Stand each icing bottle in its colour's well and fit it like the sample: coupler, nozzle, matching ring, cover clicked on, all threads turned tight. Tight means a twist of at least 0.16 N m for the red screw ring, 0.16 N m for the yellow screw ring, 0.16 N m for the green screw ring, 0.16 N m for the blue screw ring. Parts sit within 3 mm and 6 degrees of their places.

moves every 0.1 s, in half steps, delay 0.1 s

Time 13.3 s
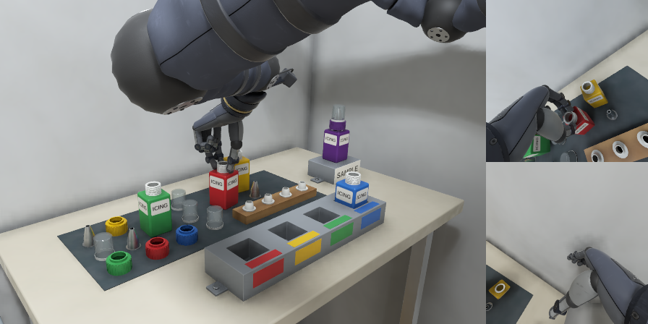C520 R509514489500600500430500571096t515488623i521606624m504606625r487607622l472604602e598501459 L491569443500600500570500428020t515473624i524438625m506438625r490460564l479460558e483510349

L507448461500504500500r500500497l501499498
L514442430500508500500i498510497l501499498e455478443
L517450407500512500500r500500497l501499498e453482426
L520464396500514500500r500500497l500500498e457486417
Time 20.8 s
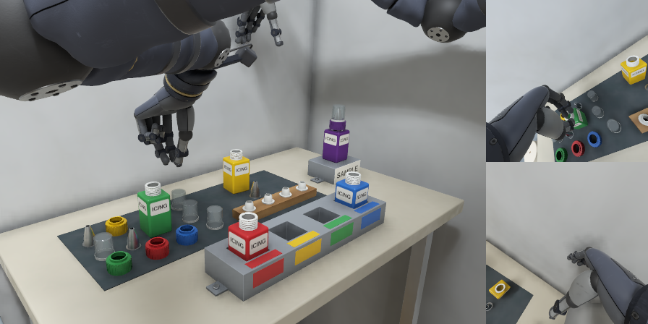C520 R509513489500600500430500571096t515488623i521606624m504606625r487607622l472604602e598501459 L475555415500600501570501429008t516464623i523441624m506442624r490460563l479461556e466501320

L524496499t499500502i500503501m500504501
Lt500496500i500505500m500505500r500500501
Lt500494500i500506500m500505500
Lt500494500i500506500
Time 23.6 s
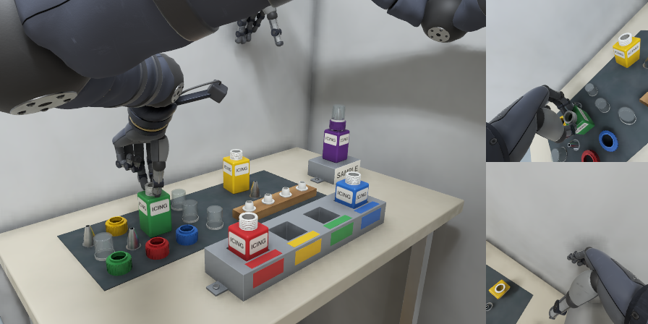C520 R509513489500600500430500571096t515488623i521606624m504606625r487607622l472604602e598501459 L462569416500600500549500413024t515474624i524435625m506435625r490460566l479461560e467502316

Lt499500500i499500500m500501500
Lt500493498i499502499m500504498r500500499l500500499
L500498500t501487497i499504498m500507498r500500497l500500497
L501482499t501489498m500505498l501500497
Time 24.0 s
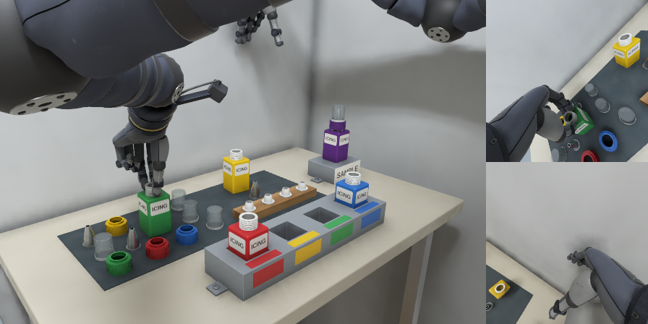C520 R509514489500600500430500571096t515488623i521606624m504606625r487607622l472604602e598501459 L462569416500600500549500413021t515473624i524437625m506437625r490460566l479461559e466502316

L507462499t501489498i499506499m499506498r500500497
L534440498t501489497r500500497l501499497
L567430498501498499500t501488496i499507498m499507497
L592440496t501486496m500508497r500500497
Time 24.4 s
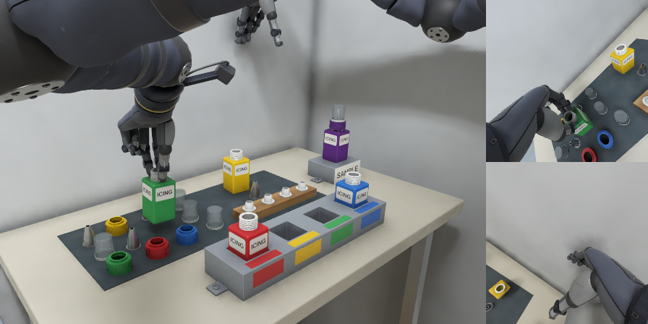C520 R509514489500600500430500571096t515488623i521606624m504606625r487607622l472604602e598501459 L467560416500600500550500413020t515472624i524437626m506437625r490460562l479460556e465500315

L606458493500498500500t501485496i499508497r500500497l500500498e501496521
L612472494499498501500l500500498
L613482495499496501500r500499497l500500498
L615490494l500499498
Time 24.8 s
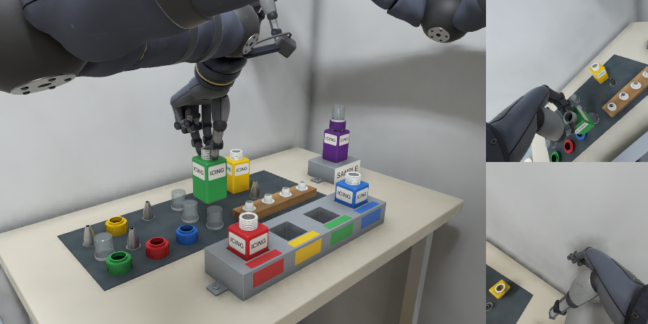C520 R509513489500600500430500571096t515488623i521606624m504606625r487607622l472604602e598501459 L490552415499600500551501414019t515472624i524438625m506437625r490460559l479460553e466500319

L615496494499498499500
L615502494499498499500e532530560
L615506494500498500500r499499499l500499499e538530566
L606512493500498500500e543534564
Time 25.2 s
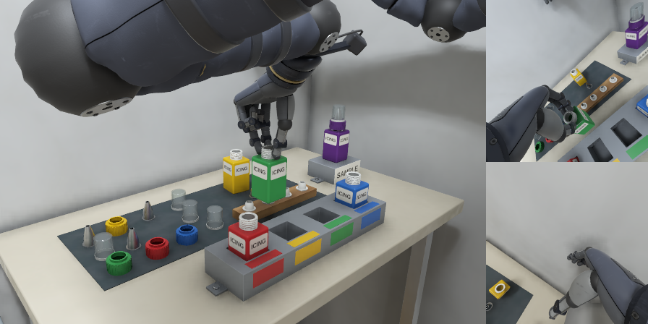C520 R509513489500600500430500571096t515488623i521606624m504606625r487607622l472604602e598501459 L515551413500600500553500415019t515472624i524438625m506437625r490459557l479459551e471506331

L594514494500498500500e546534555
L569516495r500498499e540528539
L547516497e528520524
L523514498e514512512
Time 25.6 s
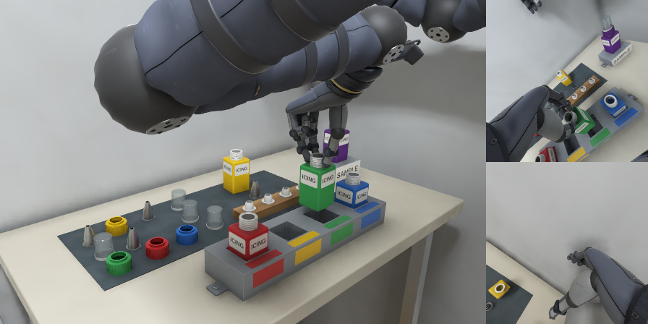C520 R509513489500600500430500571096t515488623i521606624m504606625r487607622l472604602e598501459 L533555412500600500554500416019t515472624i524438625m506437625r490457556l478458551e481513342

L507508499
hold
L500500500
hold
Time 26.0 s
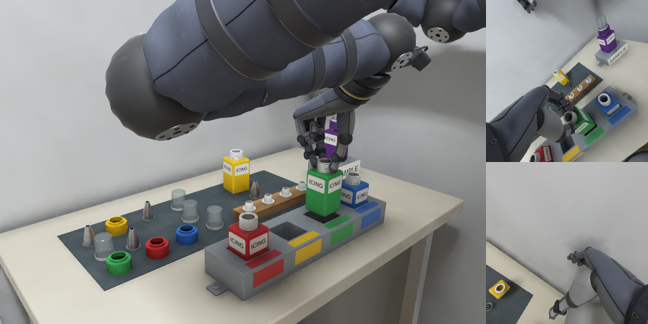C520 R509514489500600500430500571096t515488623i521606624m504606625r487607622l472604602e598501459 L535557412500600500554500416019t515472624i524438625m506437625r490457556l478458551e482515344

hold
hold
L499504499500502500500
L499512499
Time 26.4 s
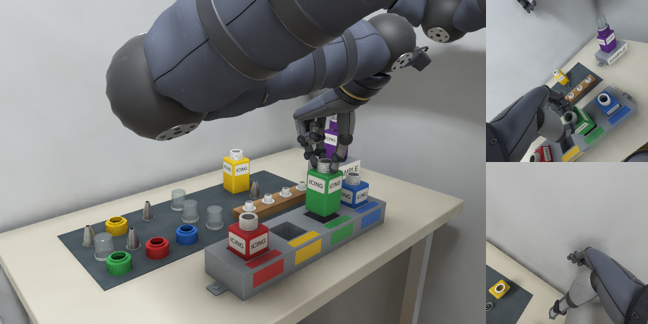C520 R509513489500600500430500571096t515488623i521606624m504606625r487607622l472604602e598501459 L535557412500600500554500416019t515472624i524438625m506437625r490457556l478458551e482515344

L500522497500502500500
L501528499
L500532500
L500530500
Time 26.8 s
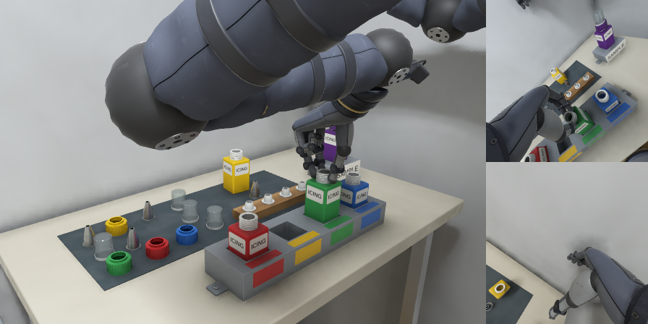C520 R509513489500600500430500571096t515488623i521606624m504606625r487607622l472604602e598501459 L535562412500600500553500415019t515472624i524438625m506437625r490457556l478458551e483517342

L500526500
L501520499
L501512499
L500504500
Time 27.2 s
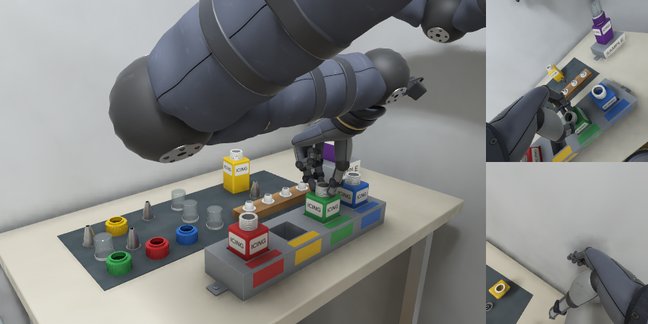C520 R509514489500600500430500571096t515488623i521606624m504606625r487607622l472604602e598501459 L535568412500600500553500415019t515472624i524438625m506437625r490457556l478458551e484519341

hold
Lt500484496
hold
L500500500t500488497i499505499m500506498
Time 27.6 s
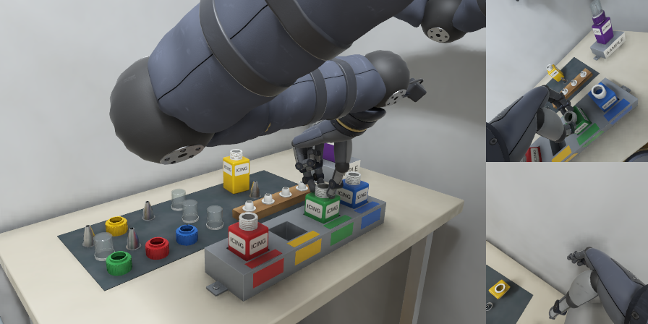C520 R509513489500600500430500571096t515488623i521606624m504606625r487607622l472604602e598501459 L535568412500600500553500415019t515472624i524438625m506437625r490457556l478458551e484519341

Lt500496499i500502499m500502499
L501498499t501501500i500499500m500499500
Lt500502500i500498500m500498500
Lt500503500i500497500m500497500
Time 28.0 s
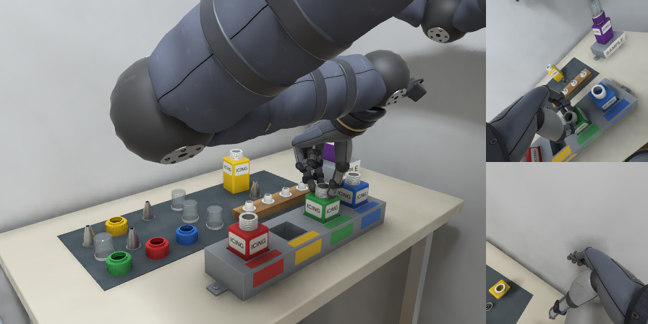C520 R509513489500600500430500571096t515488623i521606624m504606625r487607622l472604602e598501459 L535568412500600500553500415022t515473624i524436625m506436625r490457556l478458551e484519341

Lt500504500i500496500m500496500
L500496500t500508500i500491500m500490500r500502504l500501504e497492503
L500482500t500506500m500492500r500501503l500501503e496488507
L496466507r500502507l501502506e493484510
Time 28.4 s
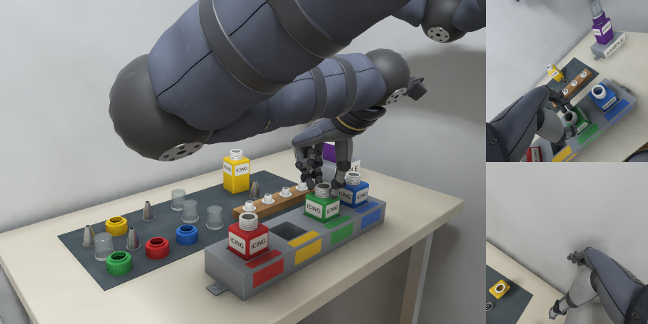C520 R509513489500600500430500571096t515488623i521606624m504606625r487607622l472604602e598501459 L535567412500600500553500415035t515479624i524429625m506429626r490458558l478459552e484519341

L475462535500496500500r500501504l500500503e492478518
L451466565500492500500i500499500r500500504l500500503e494470525
L436476584500488500500r500500502l500500502e498472530
L431488590500488500500r500500502e505476531
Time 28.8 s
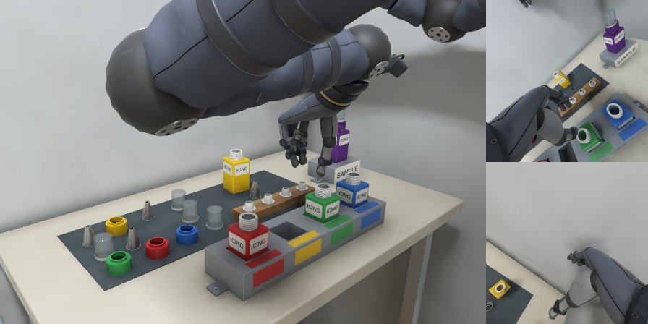C520 R509513489500600500430500571096t515488623i521606624m504606625r487607622l472604602e598501459 L528559422500600500556500417041t515481624i524426625m506426625r490459563l478460557e482514345

L432496591500488500500r500500502e510480534
L433500590500488500500r500500502l501500501e514480539
L433502590501488501500r500501501e520482542
L433506590503488500500r500501501e528484545
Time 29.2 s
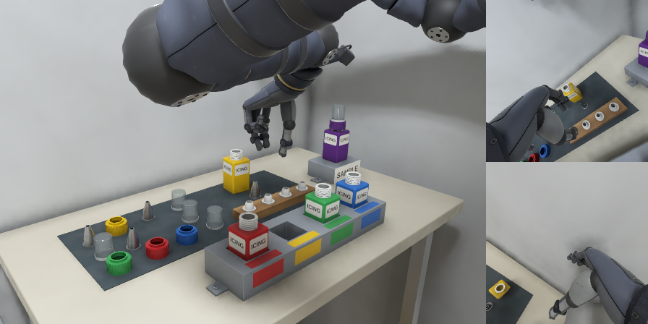C520 R509514489500600500430500571096t515488623i521606624m504606625r487607622l472604602e598501459 L513559441500600499564499423041t515481624i524425625m506426625r490459565l479460558e484509353

L436512584503490500500l500501501e532486546
L444516575501490501500e537488545
L459518555
L473518536501496501500
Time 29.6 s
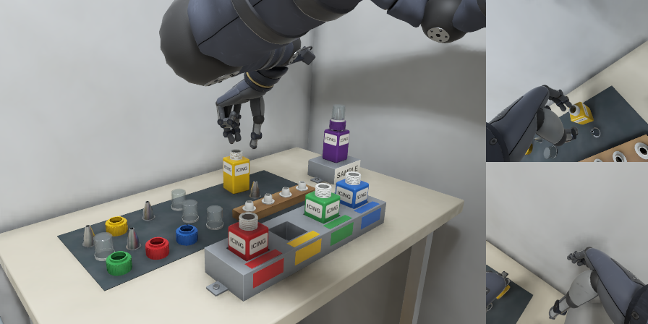C520 R509514489500600500430500571096t515488623i521606624m504606625r487607622l472604602e598501459 L500561459500600500569499428041t515481624i524425625m506426625r490460566l479461559e491506363

L485514517
L494510505
hold
hold
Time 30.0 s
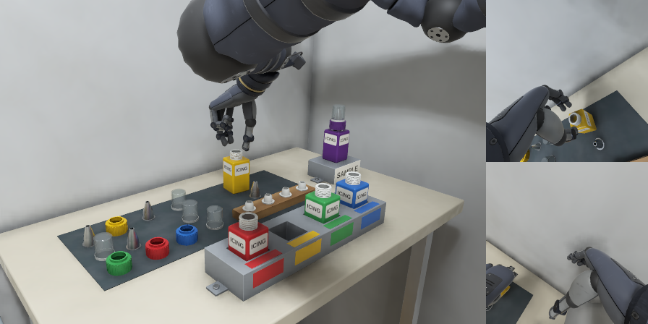C520 R509513489500600500430500571096t515488623i521606624m504606625r487607622l472604602e598501459 L497564462500600500570500429041t515481624i524425625m506426625r490460566l479461559e495505366

hold
L500512500t500495500i500505500m500505500
L500522500e503498503
L500524500m500505500e501494504
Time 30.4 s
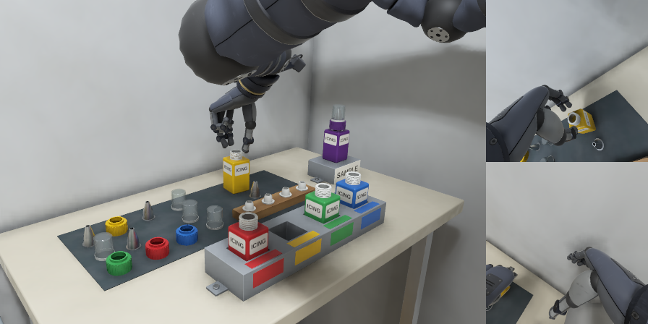C520 R509513489500600500430500571096t515488623i521606624m504606625r487607622l472604602e598501459 L498566462500600500570500429037t515479624i524428625m506428625r490460566l479461559e496506366

L497518500t500496500i500505500m500505500e501494504
L500512500t500496500i500505500m500505500
Lm500505500
Lt500496500i500505500m500505500
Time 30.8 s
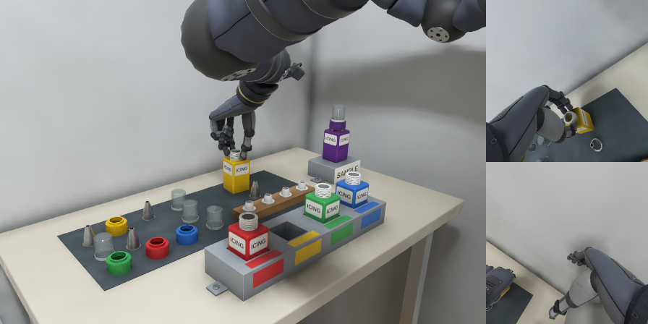C520 R509513489500600500430500571096t515488623i521606624m504606625r487607622l472604602e598501459 L497569463500600500570500429025t515474624i524434625m506434625r490460566l479461559e496505367

Lt500496500i500505500m500505500
Lt500501500m500501500
Lt500497499i499501499m500503498
Lt501489497i499503498m500505497r500500498l500500498
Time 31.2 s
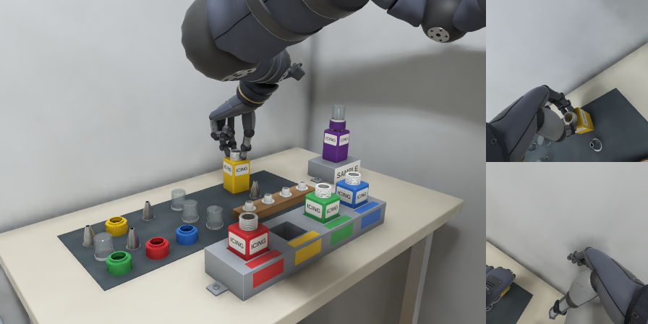C520 R509513489500600500430500571096t515488623i521606624m504606625r487607622l472604602e598501459 L497569463500600500570500429022t515474625i524438626m506437626r490460566l479461559e496505367

L500498497t502482495i499505498m500508497r500500497l501500497
L500480497t502481495i499507498
L503456492t501483495m499508497r500500497l501499497
L512432464500498500500i498508498m499509496r500500497
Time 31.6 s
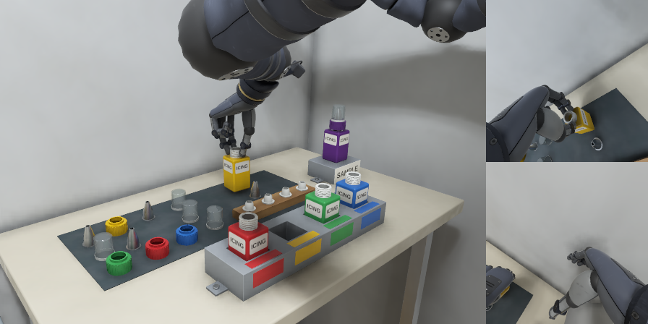C520 R509514489500600500430500571096t515488623i521606624m504606625r487607622l472604602e598501459 L497567462500600500570500429019t515471624i524437625m507436626r490460563l479461557e495505367

L522420433500496500500l501499498
L530432406500494500500r500500497l500500498e438484446
L537454388499494499500e445492442
L542476378499494499500r500499497l500500498e455506438
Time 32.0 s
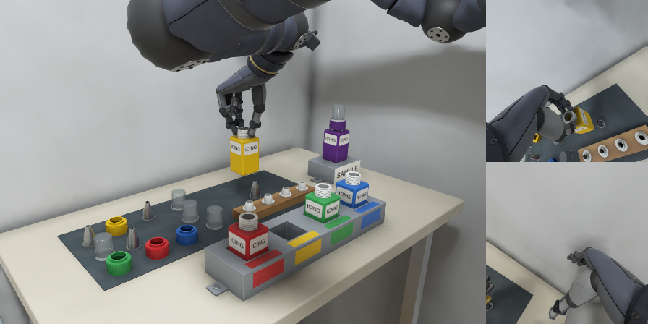C520 R509514489500600500430500571096t515488623i521606624m504606625r487607622l472604602e598501459 L503552446500600501572501431019t515471624i523437625m506437625r490460560l479460554e484501358

L544488377499492499500e465514439
L542500375497492500500e474520443
L541508377497494500500r499499498l500499499e481522444
L539516384497494500500e487526449
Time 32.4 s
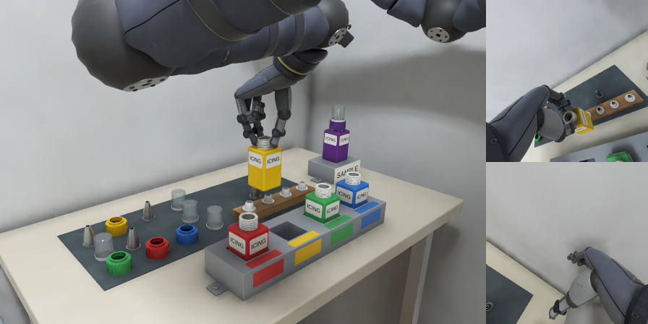C520 R509514489500600500430500571096t515488623i521606624m504606625r487607622l472604602e598501459 L512550420500600501576501435019t515471624i523437625m506437625r490459558l479460552e476504345

L536520398499494499500e494526456
L528522424499496499500e498524466
L517522451t500485496r500498499l500499499e501518477
L509516475e500510489
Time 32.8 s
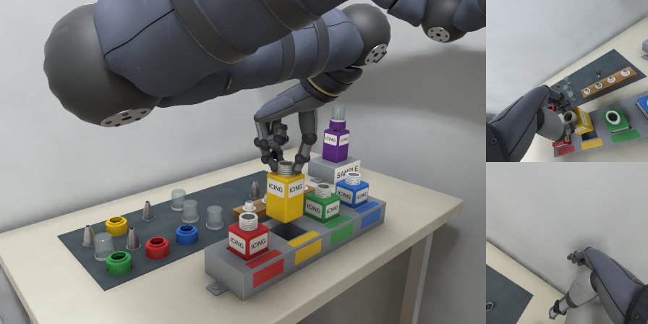C520 R509513489500600500430500571096t515488623i521606624m504606625r487607622l472604602e598501459 L518554400500600501578500437019t515471624i523437625m506437625r490459556l478459552e474509335

L505510490e502504496
L501504499
hold
hold
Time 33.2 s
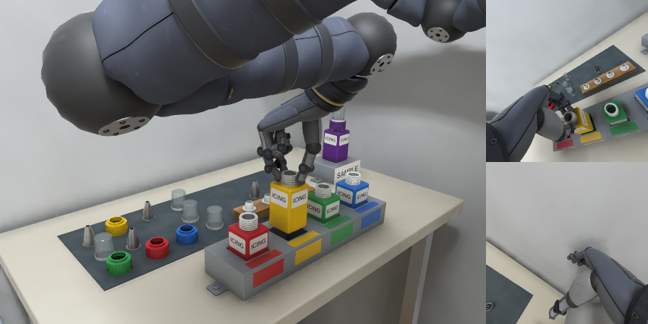C520 R509513489500600500430500571096t515488623i521606624m504606625r487607622l472604602e598501459 L519557398500600500578500438019t514471624i523437625m506437625r490457556l478458551e474511333

L500500500500498500500
hold
L501498499
L501498499
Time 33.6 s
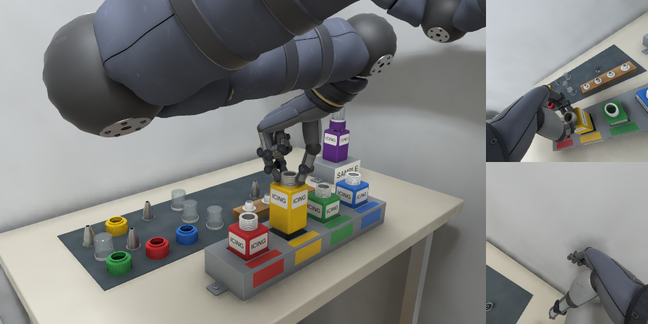C520 R509514489500600500430500571096t515488623i521606624m504606625r487607622l472604602e598501459 L519557398500600500579500438019t514471624i523437625m506437625r490457556l478458551e475511333

L501500501500502500500
L500504503
L500512503500502500500
L500522500
